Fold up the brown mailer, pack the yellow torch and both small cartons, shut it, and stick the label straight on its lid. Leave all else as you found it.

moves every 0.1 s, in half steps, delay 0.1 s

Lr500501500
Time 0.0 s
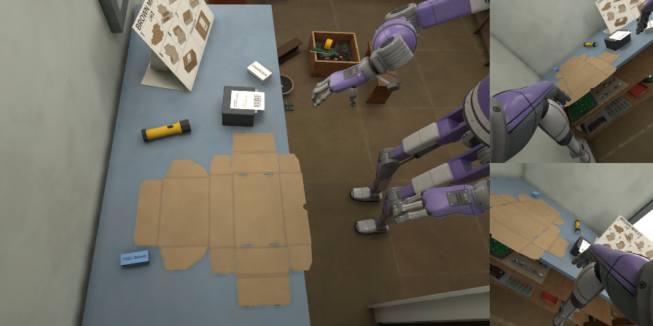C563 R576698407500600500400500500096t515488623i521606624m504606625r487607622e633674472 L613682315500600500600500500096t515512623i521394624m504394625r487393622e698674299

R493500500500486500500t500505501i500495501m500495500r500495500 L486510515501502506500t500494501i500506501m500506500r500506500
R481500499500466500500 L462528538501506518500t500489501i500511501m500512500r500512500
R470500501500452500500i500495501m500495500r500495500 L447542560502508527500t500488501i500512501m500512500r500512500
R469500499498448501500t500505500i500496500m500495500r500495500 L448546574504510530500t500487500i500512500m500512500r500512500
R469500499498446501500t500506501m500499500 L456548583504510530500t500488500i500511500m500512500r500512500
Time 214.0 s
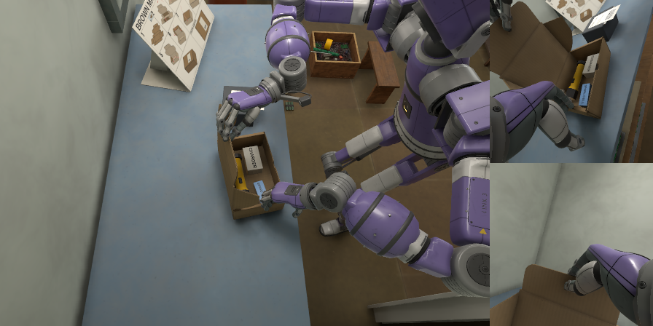C563 R497668356454566440427434482000t517542624i522558627m504554625r487551622e537656464 L534714327497599483586494449060t515491624i521416626m504416625r488415622e615657276

R518532503491500537500t498510496i499488496 Li500497499
R514538501491500537500e519562505
R510544501490500536500t497508497r501498499e520560502
R507548500490500536500t499509497i498487496e521558500
R502554499492500535500
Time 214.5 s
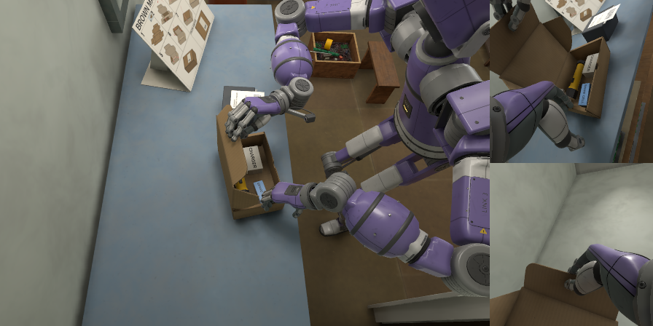C563 R501672357436542436453412489000t517545623i522558627m504556626r487554622e541671466 L534714327497599483586494450060t515491624i521415625m504416625r488415622e615657276

R499554498492500535500 Li500498501
R496554498491500533500i499491497
R492554498489500534500 L499506498
R484556496490500536500e511534466
R478556494491500533500i500494498r501493497e507526459
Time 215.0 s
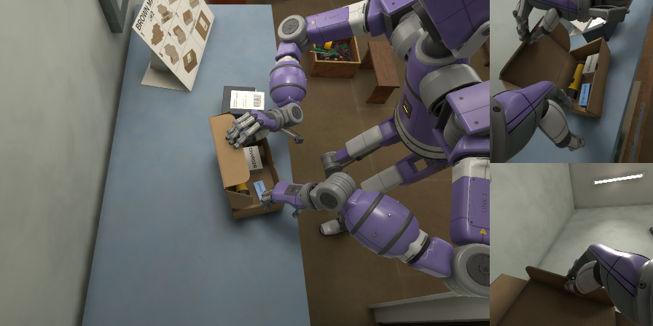C563 R501682357427514433485401496000t516542624i521556626m504557626r487557623e546684464 L534714327497599483586494449060t515491624i521416625m504416625r488415622e615657276

R483540494495500519500i500495499r501494497
hold
Rt502513495i500497499r501494497
hold
R499506498501500495500t502510496i500498499m500495498r501494498
R508492502504500484500t501503499i500499500m500498499r500498500
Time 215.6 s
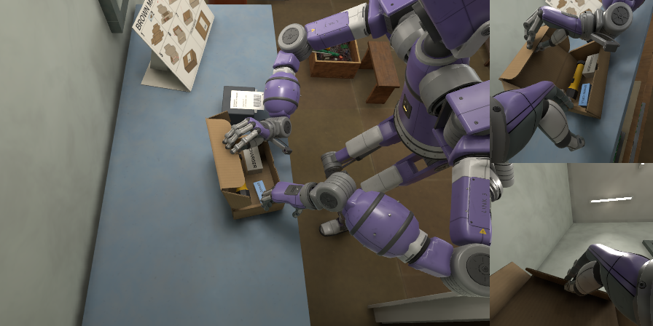C563 R499686356426502433498400499001t515541625i522555626m504558626r487559623e547687458 L534714327497599483586494449060t515491624i521416625m504416625r488415622e615657276

R519478505506500474500t500499500i499500500m500501500r500500501
R521470504507500468500t500498500i500501500r500501500
R516468504508500465500t500498500i500502500m500502500r500502500
R511470503509498467500t500497500i500502500m500503500r500503499
R508472502509498467500t500494500i500506499m500506499r500505499e488470516 Li501498500
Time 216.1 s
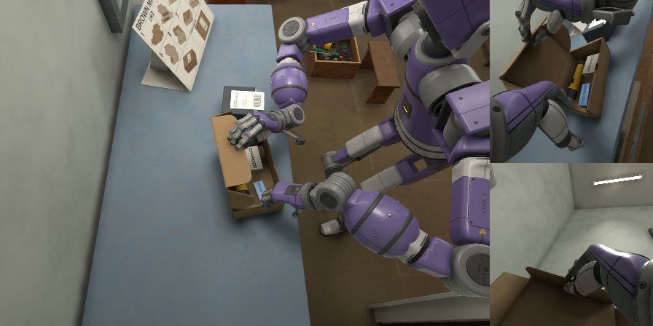C563 R503681357427520434478403495005t515539625i522558627m504560626r487561623e547685464 L534714327497599483586494449060t515491624i521416625m504416625r488415622e615657276

R507472500510500469500t500489500i499512499m500509499r500508499e484466509
R508472502509500467500t500485500i499517498m500513500r500512499e483462507 L500502496
R521466516511500459500t500483500i499515499m500515500r500514499e484452516 L504482486501500497500
R534460536516502452500t500483500i500514500m500516500r500515500e482434529 L505458472507500496500
R541474555529504453500t500486500i500509501m500512500r500512500e485422539 L491442448522498494500i499500500
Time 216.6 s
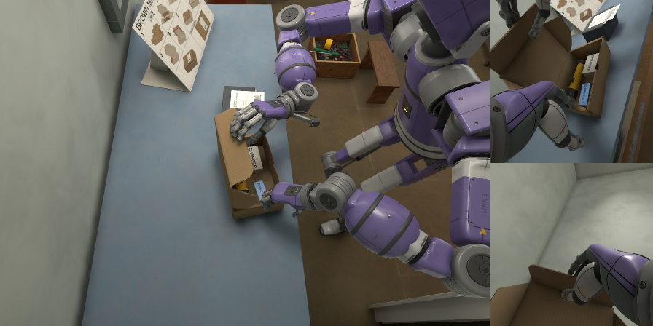C563 R506675359438545436450414488037t515523625i521575625m504575626r487574622e544676468 L534713326498599484586494449061t515491624i522414625m504416625r488415622e615656276

R534496568544504461500m500505500r500506500e490416543 L473442425534496492500i499501500
R522518578554504469500i500502500e499420542 L456444415545494490500i500502500
R511534584559504475500e504428544 L445446416551494492500
R494542589558498476500e517438553 L439452434555494491500i500501500
R477544592549490472500e530450568 L434460453555494491500
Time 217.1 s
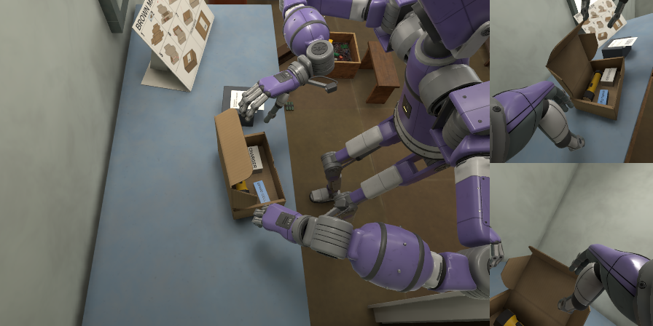C563 R515676377456582463425444464061t515509625i521584626m504585626r487585622e542656479 L527698309505599514588503452060t515491624i521416625m504416625r488415622e617652275

R450540589526478462500 L427468477556494489500
R429536580506470455500 L420476498554494490500
R417522564486470455500 L425484518548494491500
R420514546474472459500e522512526 L435492528539494491500
R420510537469474462500e501538497 L452494537525496495500
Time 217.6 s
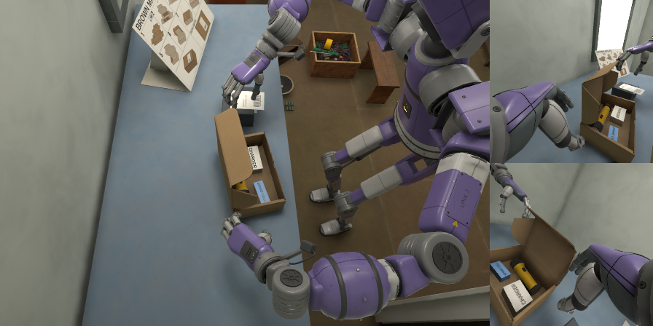C563 R503686399491596475423477441061t515509625i521584626m504585626r487585622e552648496 L509690307512580559590516460060t515491624i521416625m504416625r488415622e595658284

R419512535467474463500e484556472 L466498549512498497500
R425514527468474465500 L483500547
R433510516469474467500 L493500527
R440512504471476470500
R458510483477482476500
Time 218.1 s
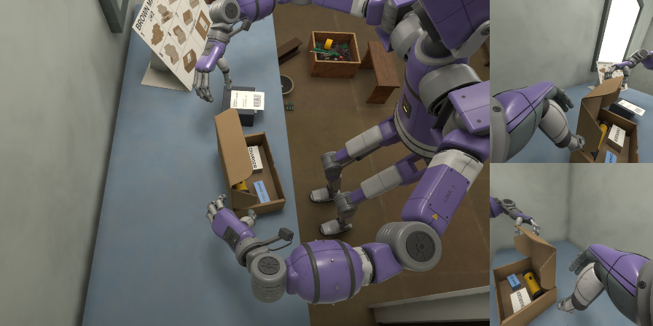C563 R485688406529583452432483429061t515509625i521584626m504585626r487585622e548659488 L501688317513572568591517463060t515491624i521416625m504416625r488415622e588660289

R483508454487490485500
R505504433494496494500
R515500427499500498500
R514500441
R508500470
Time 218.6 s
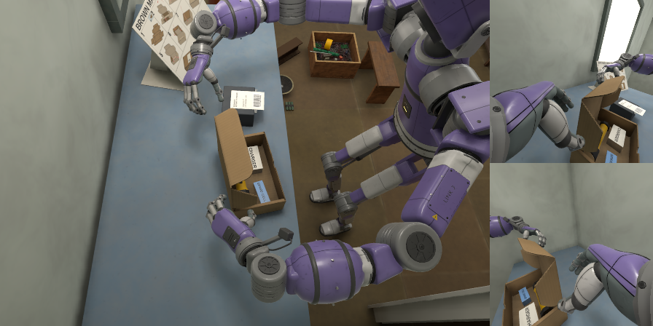C563 R482689394543572446436482425061t515509625i521584626m504585626r487585622e541664472 L501689317513572568591518464060t515491624i521416625m504416625r488415622e588660289

hold
hold
hold
R514500496500498500500e503494512 L511500507
R527502491 L521500516500502500500e525498483
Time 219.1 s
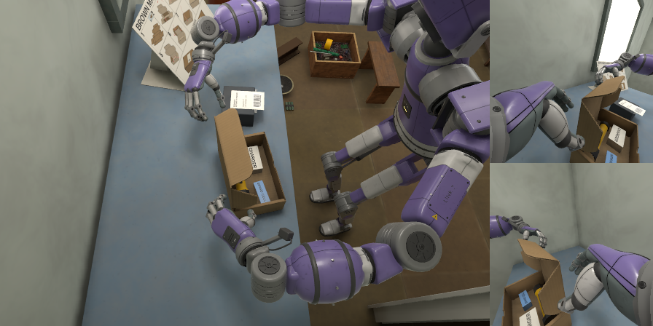C563 R483689390543572446436482425061t515509625i521584626m504585626r487585622e540664471 L501689317513572568591518464060t515491624i521416625m504416625r488415622e588660289

R531502482500496500500 L518502527501506502500e515498489
R527504471500492500500 L508504537500508500500
R521506465500492500500 L501506541500508500500
R519508466500492500500 L502508540500506500500
R522506471500494500500 L505508536500506500500
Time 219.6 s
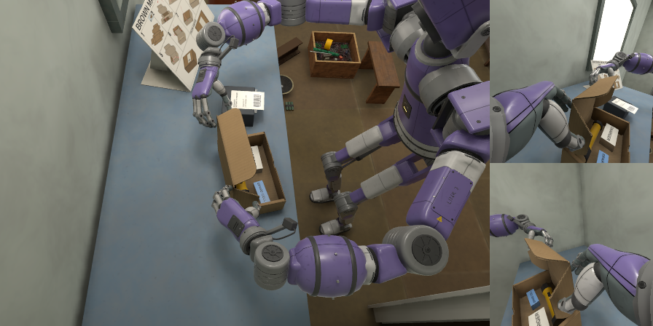C563 R490690384545572448440482422061t515509625i521584626m504585626r487585622e541664472 L504689324516572567590518459060t515491624i521416625m504416625r488415622e591661287

R523506473500496500500 L508508534
R526512481 L514512531502504499500
R526516489498498501500r500498500 L519516521501502502500t500499500
R531522501497498506500t500506500i500497500m501498500r500494500 L528520516500502507500
R536524507495498515500t500508500i500496500 L535526512496500514500t500498500
